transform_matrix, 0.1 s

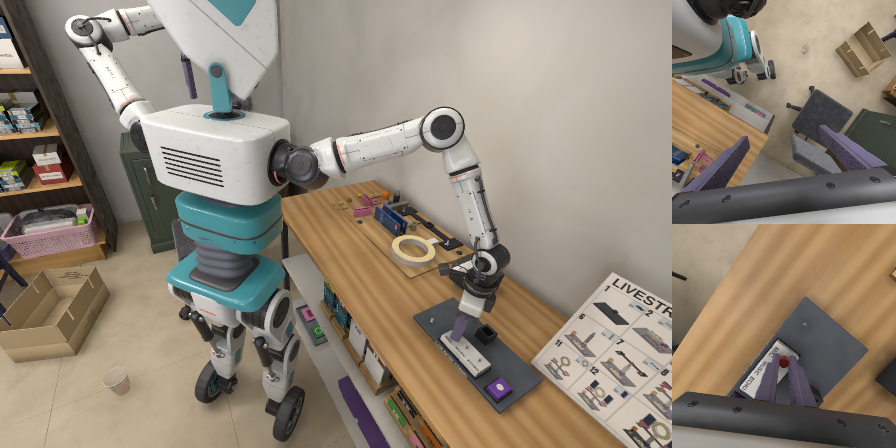R 38 -686 51, 0 0 -100, 98 -18 0, 17. L 339 285 470, 0 0 -100, 0 100 0, 128. Base. Camera -561 -525 720, 79 26 -56, 36 -93 6
right matrix: 0.179 0.984 -0.004 0.038 0.984 -0.179 0.000 -0.686 -0.001 -0.004 -1.000 0.051; gripper: 0.017
left matrix: -1.000 0.000 0.000 0.339 0.000 1.000 -0.004 0.285 0.000 -0.004 -1.000 0.470; gripper: 0.128
base: 0.000 0.000 0.000

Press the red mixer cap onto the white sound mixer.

right matrix: 0.183 0.983 -0.003 0.038 0.983 -0.183 0.005 -0.686 0.005 -0.004 -1.000 0.036; gripper: 0.008
left matrix: -1.000 0.000 0.000 0.339 0.000 1.000 0.000 0.282 0.000 0.000 -1.000 0.472
